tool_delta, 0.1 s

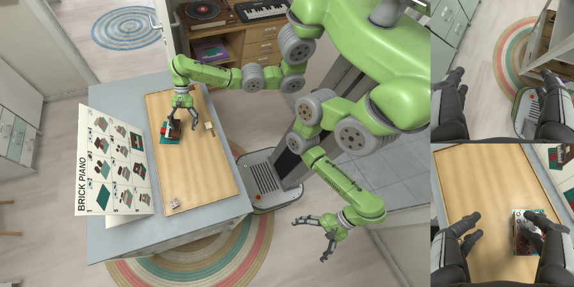R -138 739 495, -2 83 -55, -100 0 3, 74, tips 18 -45 147, 18 45 147, -18 45 146, -18 -45 147. L 380 844 36, -45 84 -31, -55 2 84, 126, tips 18 74 147, 18 -74 147, -18 -74 147, -18 74 147. Base. Camera 835, 1 88 48, 100 -1 0

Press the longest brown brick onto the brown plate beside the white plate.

R500500500500500500500t500500500i500500500m500500500r500501500 L500500500 B500500500
